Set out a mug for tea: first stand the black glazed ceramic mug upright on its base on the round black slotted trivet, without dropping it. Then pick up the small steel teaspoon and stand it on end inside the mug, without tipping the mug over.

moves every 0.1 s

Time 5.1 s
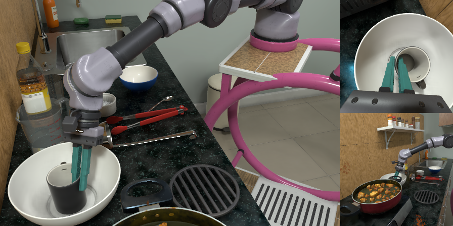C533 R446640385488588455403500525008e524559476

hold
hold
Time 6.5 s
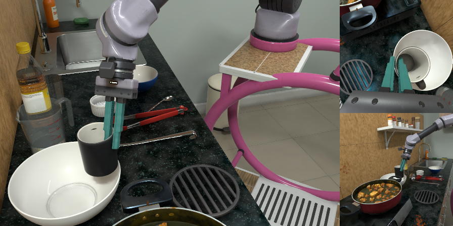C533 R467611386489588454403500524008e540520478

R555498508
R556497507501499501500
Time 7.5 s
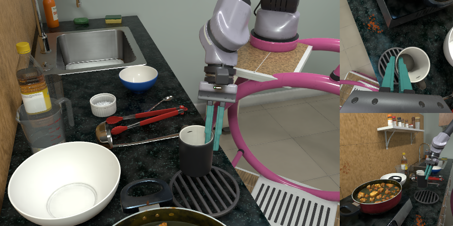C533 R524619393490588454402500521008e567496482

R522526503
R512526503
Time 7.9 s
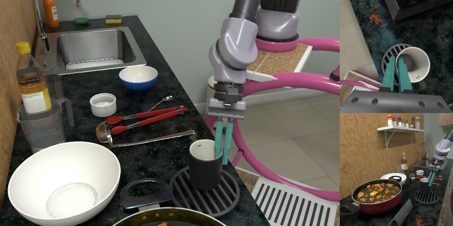C533 R528630393490588454402500521008e565500479

R501502501
hold
hold
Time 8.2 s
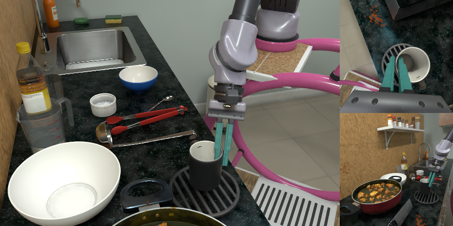C533 R528630393490588454402500521008e564500479

R501506501
R501513500
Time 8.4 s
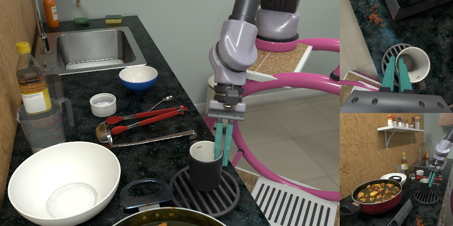C533 R528631393490588454402500521008e563501479

R501515501
R501512500
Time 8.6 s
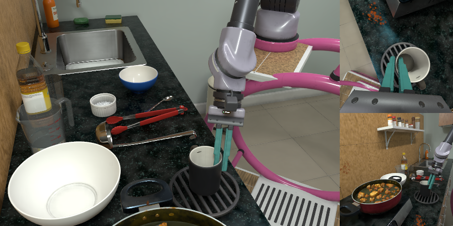C533 R528635393490588454402500521008e561503478

R501509501
R500506501
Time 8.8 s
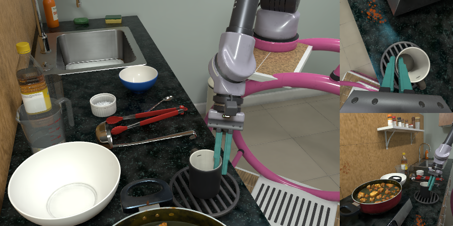C533 R528637393490588454402500521008e560505477

R501502501
hold
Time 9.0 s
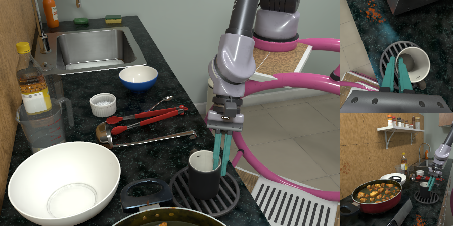C533 R528638393489588454402499521008e560505477

hold
hold
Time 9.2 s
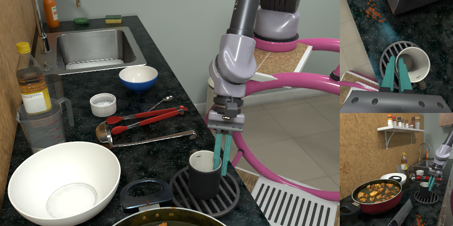C533 R528638393489588454402499521008e560505477

R501501500499500499513
hold
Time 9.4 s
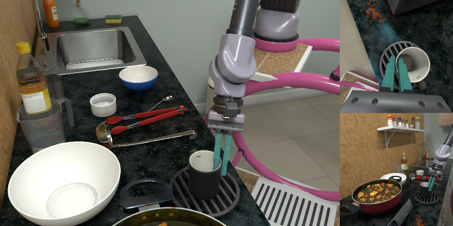C533 R528638393489588454402499521008e559505477

hold
hold
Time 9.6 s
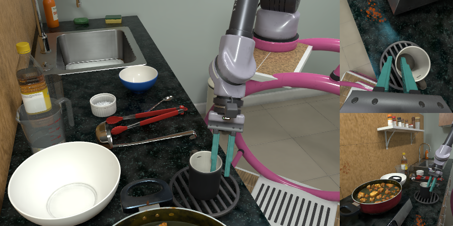C533 R528638393490588454402499521021e559505477

hold
hold
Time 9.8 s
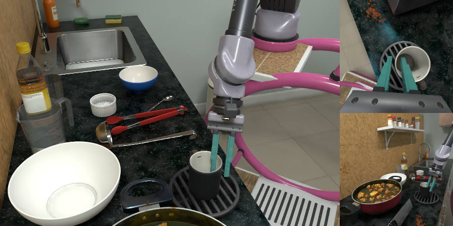C533 R528638393490588454402500521021e558506477

R501492504
R503480510
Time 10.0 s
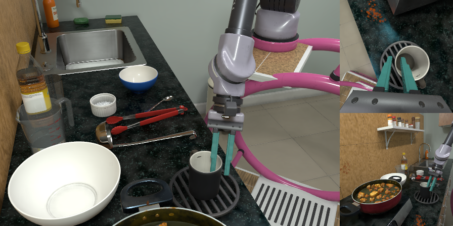C533 R528637394490588454402500521021e558505478

R503468518
R503462525501501500500
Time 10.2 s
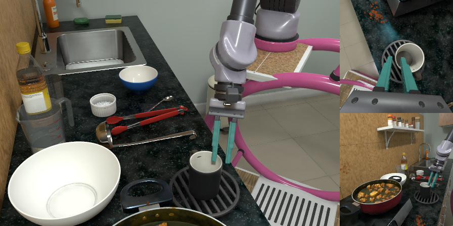C533 R529629398490588454402500521021e560499482

R496465534501503499500e511469529
R489475543502506499500e501473532
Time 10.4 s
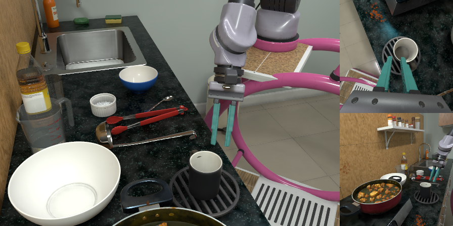C533 R527623406489588455403500524021e563493488

R480489551502508499500e492480531
R478498552502508499500e488486527
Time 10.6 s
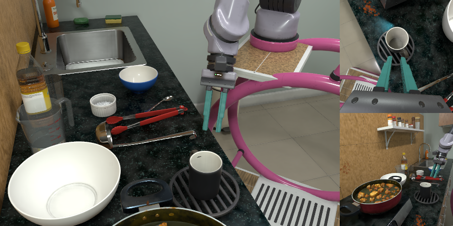C533 R523621417487589456405501530021e562488494

R474503553503509499500e484491526
R474505552503509499500e482493525
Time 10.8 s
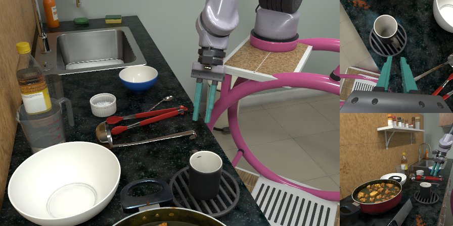C533 R518622428485590459407501536021e558486500

R474506551503509498500e482495525
R474506552502508498500e482496525
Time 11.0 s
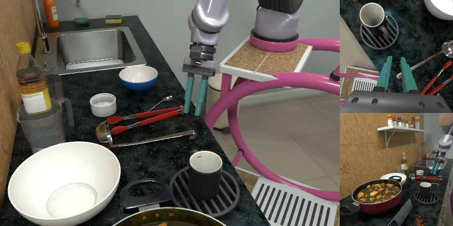C533 R512623439484591462409501542021e554485506

R474506552502508499500e483497525
R475507551503509499500e483498524
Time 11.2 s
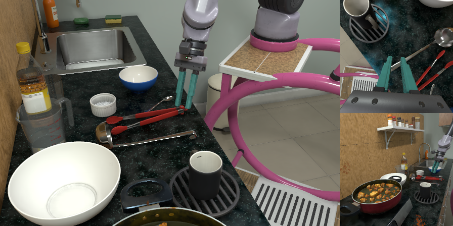C533 R507625450482592464412501547021e550484511

R474507551503509499500e484499524
R474506552503509499500
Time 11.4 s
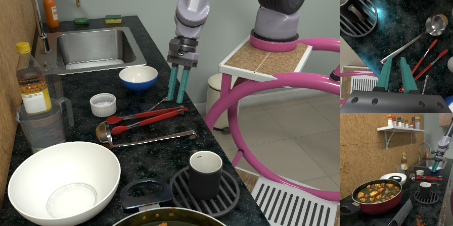C533 R501626461481592467415501553021e547484517

R474506551502509499500
R475508551502509499500
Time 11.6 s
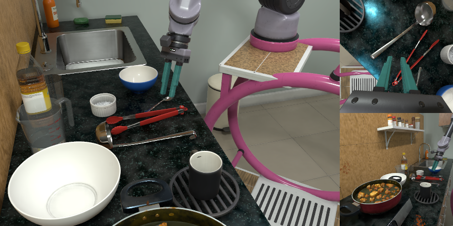C533 R496628471479593470419501559021e544484522

R475512551503509499500
R476515548503508499500
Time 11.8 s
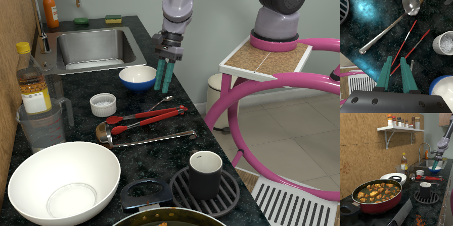C533 R490631482478594473423500564021e540485527

R479519542502507499500
R483522535501506499500
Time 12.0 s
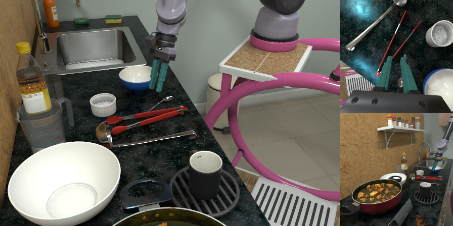C533 R486635491478594475426501567021e535487532

R488524525501504500500
R493524514501503500500
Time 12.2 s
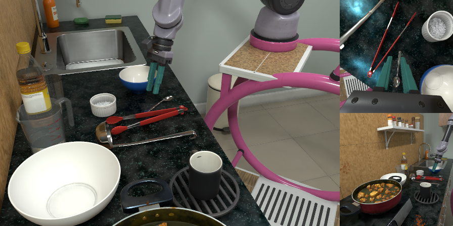C533 R484640495477594476428500569021e529491537

R497519507
hold
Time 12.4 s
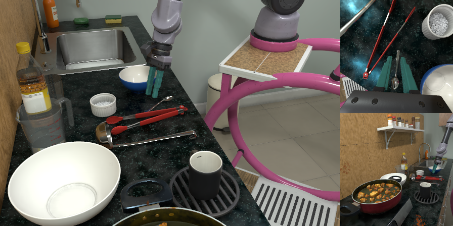C533 R483644496478595477429500570021e524495539

hold
R501499499
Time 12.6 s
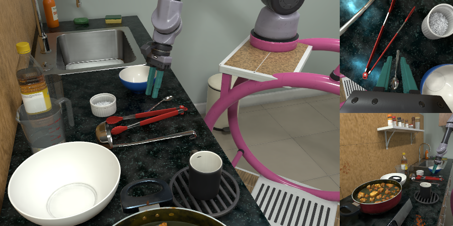C533 R483644496477595477429500570021e524495539

hold
R501506500
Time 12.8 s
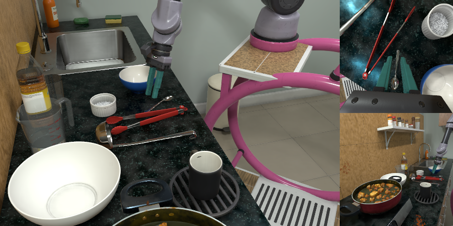C533 R483645496477595477429500570021e524495539

R500516501
R500524502500501500500
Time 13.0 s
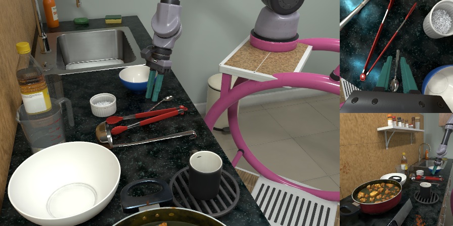C533 R483649497477595477429500570021e521498540

R499524501
R500520501
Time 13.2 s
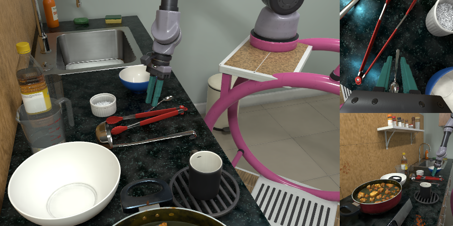C533 R483654497477595477429500571021e516503542

R500516501
R500510500500501501500
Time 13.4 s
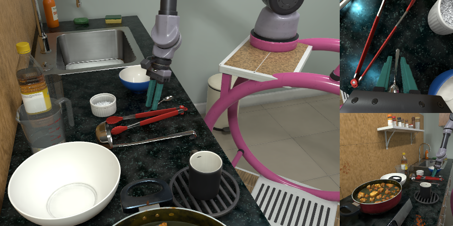C533 R483658497477595477429500571021e513506544

hold
R501500500500500500500
